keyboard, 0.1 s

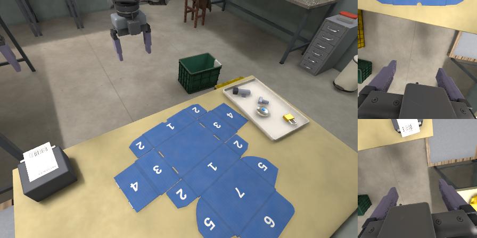R -468 303 403, 1 100 -2, -85 0 -53, 94. L -139 344 589, 1 100 -2, -86 0 -52, 92. Base. Camera 555, 3 76 65, 100 -4 0

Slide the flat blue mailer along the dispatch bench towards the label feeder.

R> d22 f5 s2 k1 L> d13 f1 w2 k1 l1 x17
